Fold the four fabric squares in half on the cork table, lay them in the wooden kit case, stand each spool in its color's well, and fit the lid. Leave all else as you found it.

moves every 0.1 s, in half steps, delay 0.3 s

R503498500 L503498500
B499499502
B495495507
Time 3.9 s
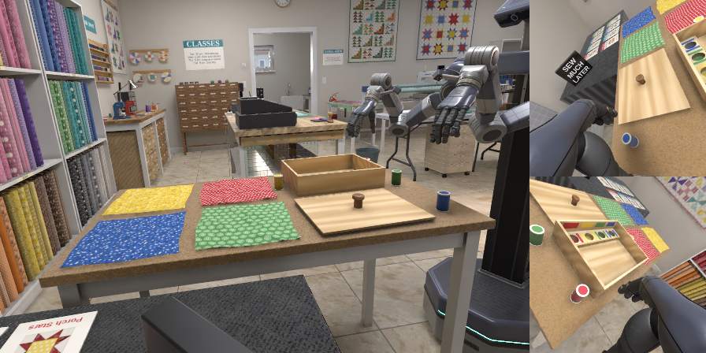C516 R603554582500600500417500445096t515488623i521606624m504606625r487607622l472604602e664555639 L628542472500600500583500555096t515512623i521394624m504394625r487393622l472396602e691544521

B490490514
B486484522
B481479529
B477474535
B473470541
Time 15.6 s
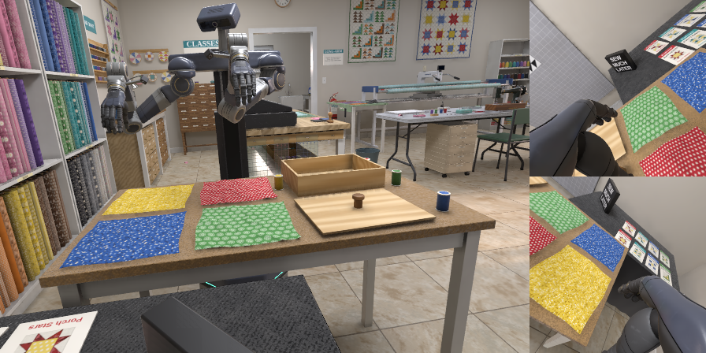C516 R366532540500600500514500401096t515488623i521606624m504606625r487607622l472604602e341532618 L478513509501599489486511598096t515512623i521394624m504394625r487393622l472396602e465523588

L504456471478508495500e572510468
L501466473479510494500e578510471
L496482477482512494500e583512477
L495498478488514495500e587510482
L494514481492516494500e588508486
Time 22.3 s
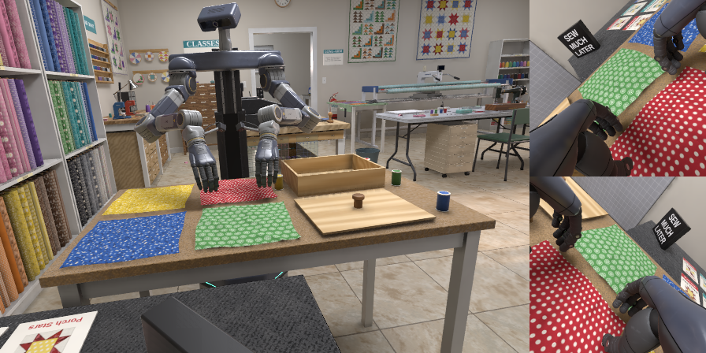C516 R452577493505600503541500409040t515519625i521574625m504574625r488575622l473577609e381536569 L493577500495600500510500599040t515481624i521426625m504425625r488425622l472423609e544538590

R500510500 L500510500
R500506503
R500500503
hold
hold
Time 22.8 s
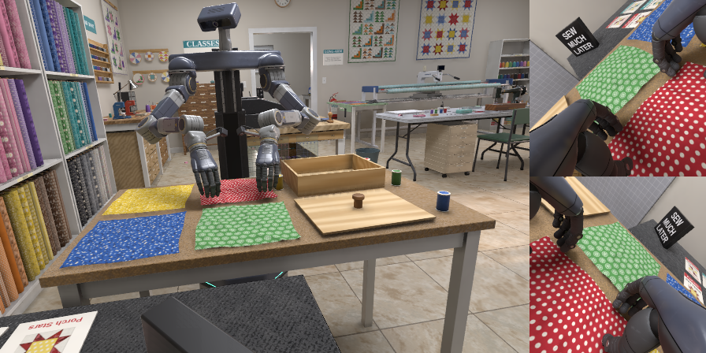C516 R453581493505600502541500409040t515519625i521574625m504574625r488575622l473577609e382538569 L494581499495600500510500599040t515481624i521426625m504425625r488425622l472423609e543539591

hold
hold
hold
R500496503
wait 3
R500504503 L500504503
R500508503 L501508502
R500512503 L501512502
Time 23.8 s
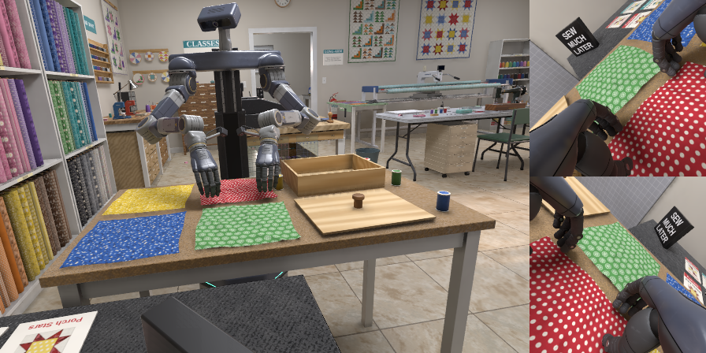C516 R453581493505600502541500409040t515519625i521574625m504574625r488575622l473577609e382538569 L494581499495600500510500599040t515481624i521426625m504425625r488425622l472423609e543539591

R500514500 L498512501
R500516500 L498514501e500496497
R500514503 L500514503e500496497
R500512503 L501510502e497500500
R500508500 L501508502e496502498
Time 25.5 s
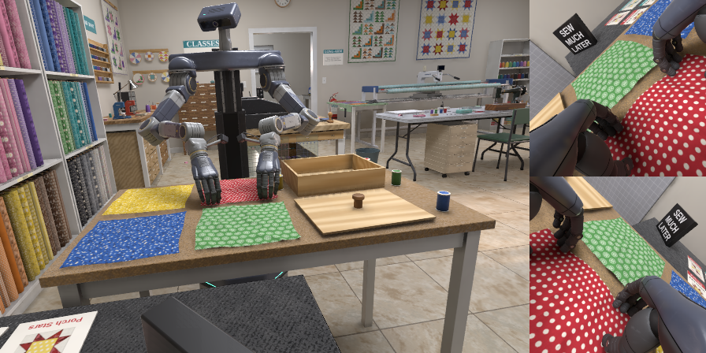C516 R453587493505600502541500409040t515519625i521574625m504574625r488575622l473577609e383540570 L494587499495600500510500599040t515481624i521426625m504425625r488425622l472423609e542540591

R500504506t501515497i500494499m500497499 L500500506t501484497i500507499m500503499
R498504507t502528492i500487497m500493498 L498500507t503471492i500514497m500507498
R498502510t504536486i500481495m500488498r500498500l500498500 L499500508t504464486i500520495m500512497r500503500l500502500
R498502510t503528488i499484496m500488498r500497500l500497500 L501498507i499516495m500511497r500504500l500504500
R498500507t498481507i500506503m500501502l500498500 L501498507t498520507i500494503m500501502l500503500
R498498507t498480509i500506503m500504502r500494500l500494500 L500498506t498518509i500495503m500495503r500505500l500505500
Rt498480507i501504502m500501502r500497500l500498500 L500498506t498520508m500498503r500502500l500502500
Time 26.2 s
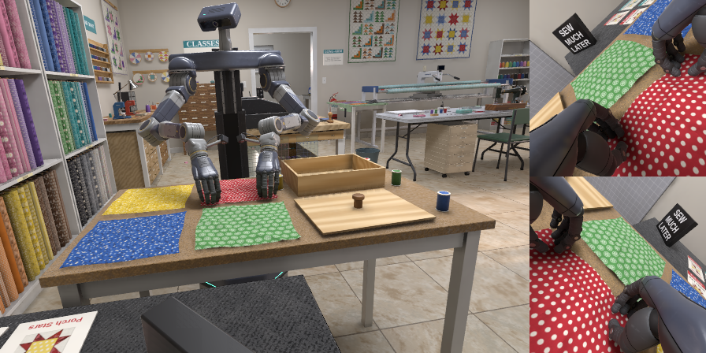C516 R453587493505600502541500409013t516540620i521564623m504571624r488570622l473571609e383540571 L493587500495600500510500599011t517459619i521436623m504430623r488430622l472428609e542541592

R500500506t500497501m500502501r500496500l500496500 L500498506t499504502i500498501m500499501r500504500l500504500
R501502507t500499501i500499500m500499501r500499500l500499500 L500500506t500502501i500502501m500503501r500502500l500502500
R501502507t500503500m500500501r500497500l500497500 L498500507t500497500i500501500m500501500r500503500l500503500
R499502508500500500500t502515495i499492497m500496499 L499500508t501490497i500505498m500503499r500503500l500503500
R501504510t503529487i499485494m500491497r500498500l500498500 L499502508t500499500i500502500m500503500
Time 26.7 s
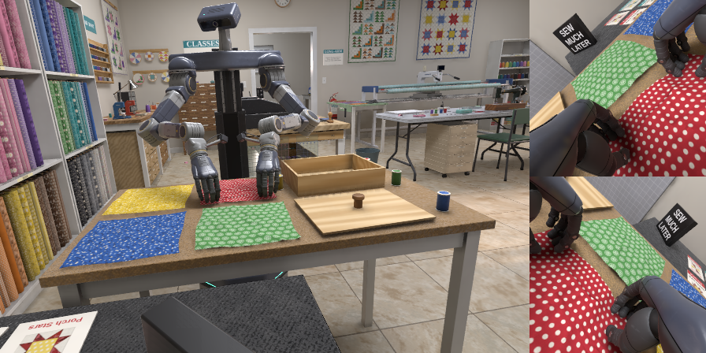C516 R452587495505600502541500409018t515532624i521564625m504566625r488564622l472566609e382541572 L493587501495600500510500599019t515468624i521435625m504433625r488436622l472434610e543541593

R501504510t504529485i499484494m501490496 L498500507t500493498i500506499m500503499r500503500l501503500
Rt499488505i501505503m500500501r500497500l500497500 L498500507t499503502i500500501m500503500r500503500l501504500
R500498506t499487507i501503503m500500503r500495500l500495500 L498500507t499500501i500504500m500505500r500505500l500506500
R498498507t499490506i501501502r500495500l500495500 L500500506t500500501r500505500l500506500
Rt500500502i500498501m500498501r500495500l500495500 L501500507t500496500i500505500m500505500r500505500l500506500
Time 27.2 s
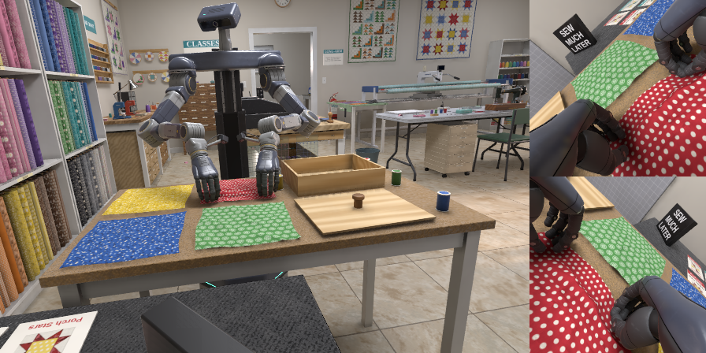C516 R452587496505600502541500409000t516550618i520557623m504560622r488561622l472563609e381542573 L493587502495600500510500599010t516463623i521440625m504435625r488440622l472438610e543542594

R500502506t500504500i500495500m500495500r500495500l500495500 Li500504500m500506499r500505500l500506500
Rt500505500i500495500r500495500l500495500 Lt500496500i500505500r500505500l500506500
R500504506t500506500i500494500m500495500r500495500l501495500 Lt500496500i500505500m500506500r500505500
Rt500505500i500494500m500499500r500495500l501495500 Lt500496501i500505500m500505500r500504500
Rt500505500i500494499 Lt500495500i500506499m500501500
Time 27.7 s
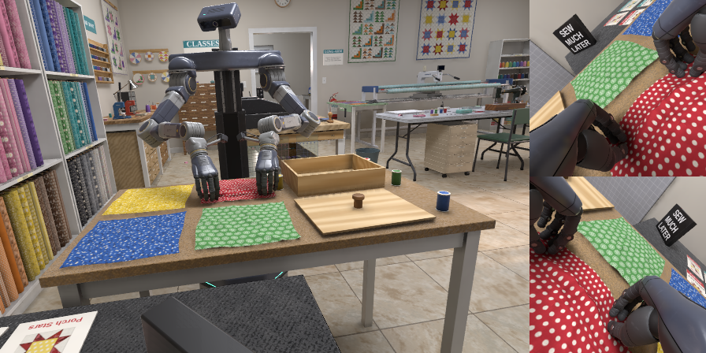C516 R452587497505600502541499409006t515539625i521558626m504560625r488555622l472556609e381542573 L493587503495600500510501599004t515461624i521444625m504439626r488447622l472446610e543543594

Rt501508497i500494498m500497499r500499500l500499500 Lt500494499
Rt503524490i498485494m500490497r500499500l500499500 Lt502484493i499510496m500507497
R500504503t505537481i497477490m501487495 Lt504470485i498517492m501511495
Rt506540477i497475488m501489495 Lt506461476i497523488m501514494
Rm501490495 Li497524488
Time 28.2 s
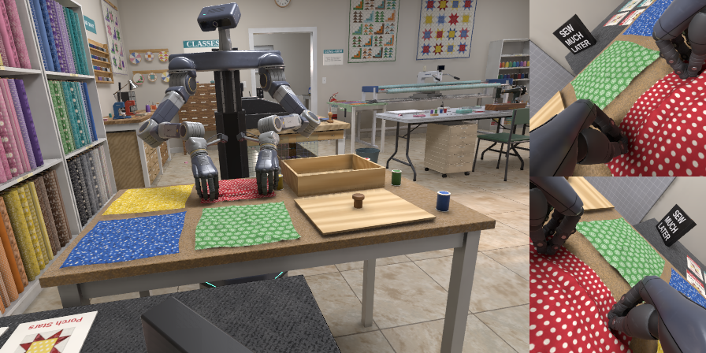C516 R452587497505600501541499409000t515544625i522553626m504558626r488547622l473549609e381542573 L493587504495600500510501599000t515458626i521449626m504442626r488453622l472451610e543543594

Rt508537478i497476488m501489495
Ri496477488 Lt507466479
hold
hold
hold
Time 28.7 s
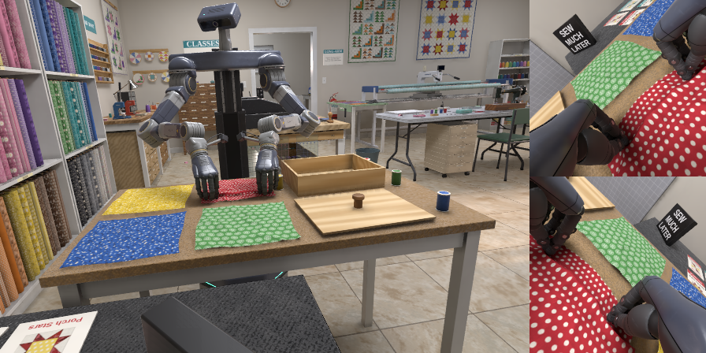C516 R452587497505600502541500409000t513551623i522549625m504554625r488547622l473549609e381542573 L493587504495600500510501599000t513451622i522451625m504443626r488453622l472451610e543543594

hold
hold
hold
Lm501514493
L501504502
hold
hold
Lt508470481
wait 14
R502502499 L503504500
R502502496t506527485i497484492m500492496r500503500l499503500 L503504497t507477487i498514493m501510495r500498500l500497500
R500502494t503506496i499497497m500500499r500508500l499508501 L503504495t504497497i499500498m501503497r499492500l498489501
R500502494t502494501i499501500m500499501r500505500l499505500 L503504495t503509502i500494500m501502499r500492500l500493500
R500502494t502483501i499511500m500508501r500513501l500511500 L503504495t503521503i500486501m500494499r500487500l500489500
R500500494t502489501i499508500m500504501r500504500l501504499 L503502495t504518504i500489501m500498500r500495500l501496499
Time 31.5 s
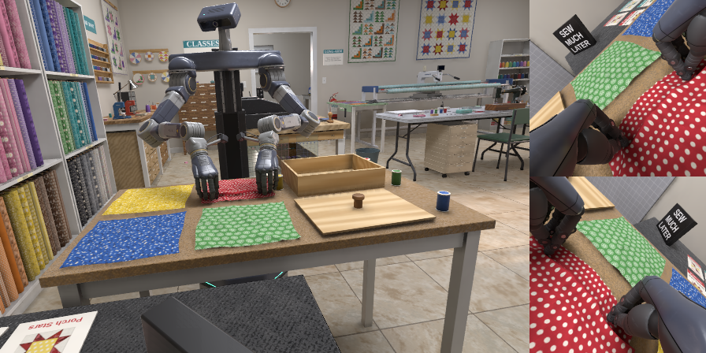C516 R452587497505600502541500409000t513551623i522549625m505553625r488547622l473549609e381542573 L493587503495600500510501599000t512449622i521453625m504443626r488453622l472451610e543542594

R501500492t502484501i500517500m500512501r500508499l501509500 L503502495t505526503i500480501m500491500r500491500l501491499
R502500493t501491501i499509500m500508501r500502499l501503500 L503500495500500500500t501508501i500485501m500494501r500496500l501495499
R502500496t501484501i499511500m500516501r500509500l500509500 L503500495t500510500i499482500m500489500r500492500l500491500
R502500496i500503500m500512501r500506500l500506500 L502500496t499508500i500495500m500489500r500494500
R502502496t501483500i501505501m500515501r500509500l500509500 L502500496t499510500i500500501m500488501r500493500l500494500
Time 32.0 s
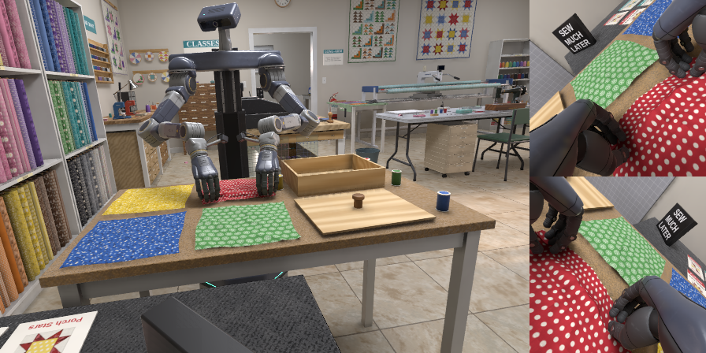C516 R452587495505600502541500409006t515537624i521560625m504558624r488559622l472560609e382541572 L493587502495600500510500599013t516468624i521441624m504439625r487440622l472438609e543542593

R502502496t500487500m500511501l500506500 L502500496t499511500i500500501m500489501r500493500l500494500
R500502497t500486499i500505500m499512500r500506500l500507500 L502500496t499509500m500491501
R500502494t500489499i500508500m499510500r500506500l500506500e501492492 L500502494t499508499i500496500m500490500r500495500l500494500
R500500494t500499500i500509500m500508500r500505500l500505500 L502502493t499500500
R500500494t500504501i500501500r500501500l500500499 L500502494t500497500m500493501
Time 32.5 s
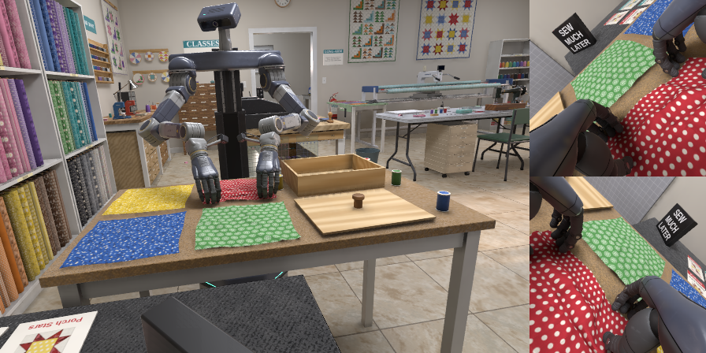C516 R453587494505600502541500409034t516522624i521569625m504574625r488569622l472571609e383541571 L494587500495600501510500599037t516480624i521428625m504427624r487430622l472428609e542541592

Rt500518499i500490499m500496500r500496500l500496500 Lt501493500i500502500m500499501r500504500l500505500
R502500499498500501500t502530494i499482496m500490499 Lt501487499i500506499m500504501r500505500
R501500502494500505500t503537489i499480495m500487499l500497500 L498502501496500493500t501481497i500510498m500506500
R503500503489500509500t499490502i500511502m500497501r500504500l500504500 L497502503492500488500t501483497i500509498m500507499r500502500l500502500
R501498504491500508500r500505500l500505500 L498500504494500490500t500493499i500504500m500506500r500503500l500503500
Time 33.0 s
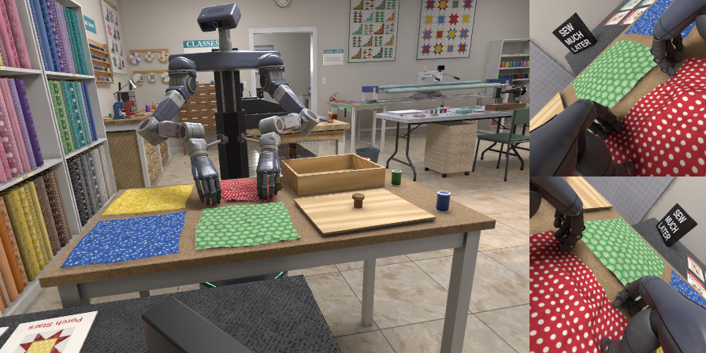C516 R453587492505600502541500409047t516516624i521572625m504583624r488574622l472576609e383540570 L494587499495600500510500599047t515485624i521426625m504419624r487425622l472423609e542541591

Lt500501501r500505500l500505500
Rt499488501i500507500 L500498503t499505502m500503501r500505500l500505500
Rt500491501i500502500 Lt500505502r500505500l500504500
Rt500491501 Lm500502500l500503500
Rt500491501 Lt500505501i500500501r500503500l500503500
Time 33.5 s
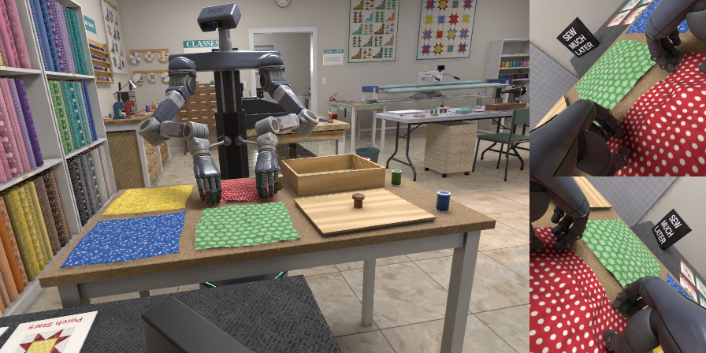C516 R453587492500600496541496409037t515523624i521575626m504576625r488576622l472578609e383540570 L494587499501600496510503599020t516467622i521436624m504427625r487431622l472429609e541541591

R498496504 L500494503i500499501r500500499l500501500
R497486503t500492501 L497484503501500502500t499508501i500495501m500498500r500495500l500495500
R496476501502500499500t500497500 L496474501t499509501i500491500m500497500r500490500l500490500e504484489
R494468500t500503500 L496468501501500502500t500508501i500491500m500496500r500489500l501489500
R494470502502500499500m500501500r500501500l500501500 L496472501i500494500
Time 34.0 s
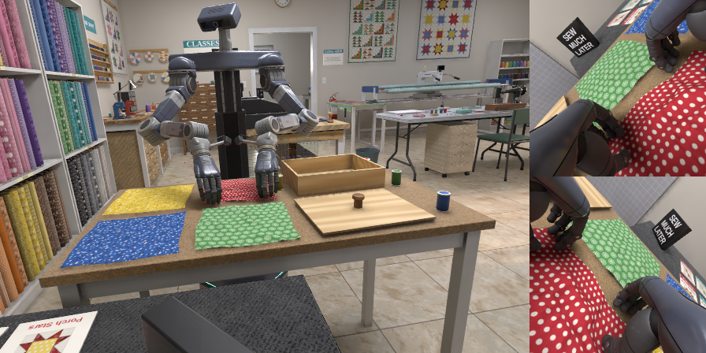C516 R453587492499600496541497409046t515516624i521577626m504576625r488577622l472579609e383540570 L494587499501600497510503599024t516471623i521436625m504429625r487437622l472435609e542541591

R495480504 L494478502501500502500
R493486514502500499500t500499500i500503500m500503500r500503500l500503500 L492486515t500504500i500496500m500496500r500496500l500496500
R490490532 L490490532
R489494549t500496500i500505500m500504500r500504500l500505500 L487494550t500506500i500494500m500495500r500494500l500494500
R486496561r500503500e472518529 L485496563r500496500
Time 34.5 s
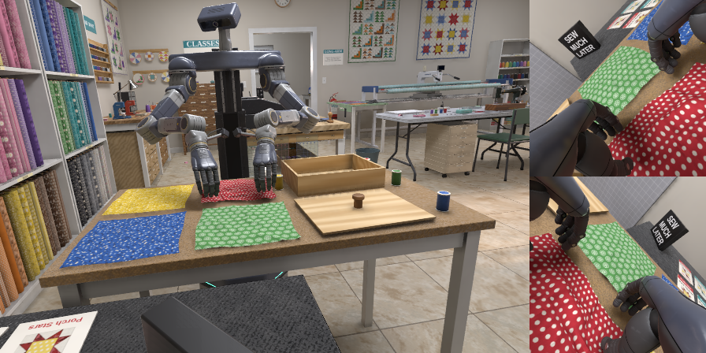C516 R452581492500600498541498409047t515515625i521577626m504577625r488577622l472579609e382538569 L493581499500600498510502599040t515481625i521426625m504425625r487425621l473423609e542538589

R488496563t500496500i500504500m500504500r500505500l501504500e473516530 L485496563t500506500i500494500m500495500r500494500l500496500
R490498556m500503500e481518530 L487498556l500497500
R492502546e487516524 L492500543
R496504532 L497506531
R497508524 L501510520
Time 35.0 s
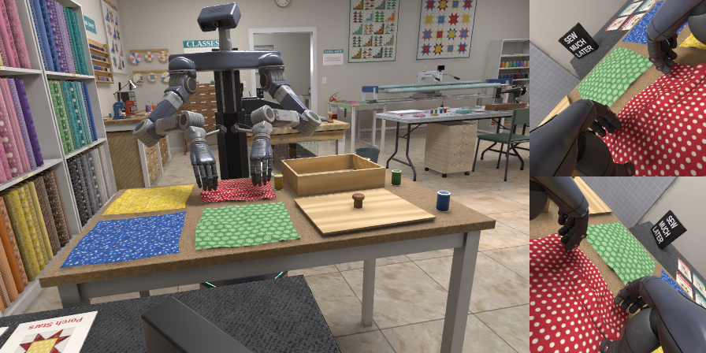C516 R449578505501600498541498409056t515511625i521582626m504582625r488583622l472585609e375542577 L489579512500600498510502599054t515488625i521418625m504419625r487418621l473415609e545543596

R498514520 L501514517
R499514514 L503514513
R501512510 L505514509e505502506
R501510507 L504510505
L503504503
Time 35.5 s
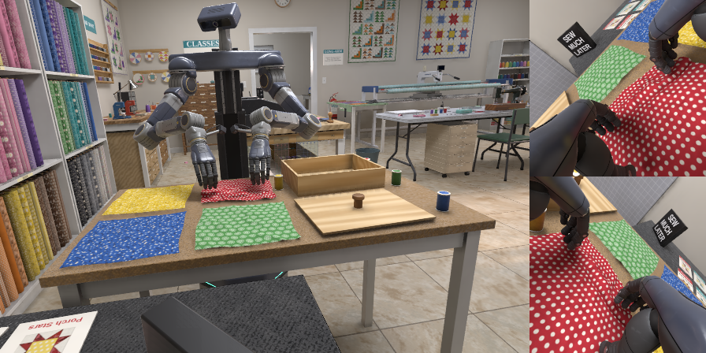C516 R447581513501600498541498409059t515510625i521584626m504584625r487585622l473587609e373546583 L488581519500600498510502599059t515490625i521416625m504416625r487415621l473413609e546547601

R498500501
hold
hold
R501504502 L503502500
R501508502 L507506496
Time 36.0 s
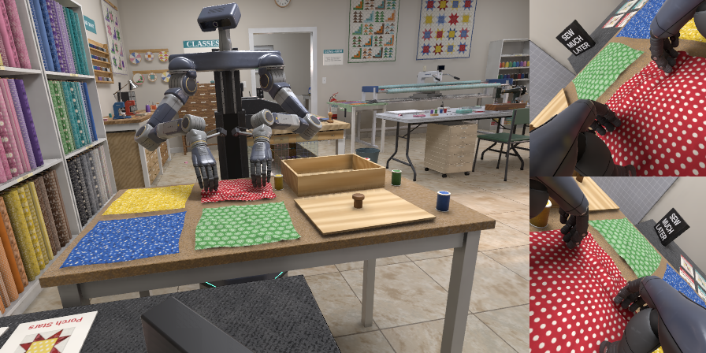C516 R447583515501600498541498409059t515510625i521584626m504584625r487585622l473587609e373548584 L489583521500600498510502599059t515490625i521416625m504416625r487415621l473413609e547548603

R503510500 L508510494
R502512499 L505512496
R500512500 L503512500
R500510503 L503510500
R500508503 L501508502
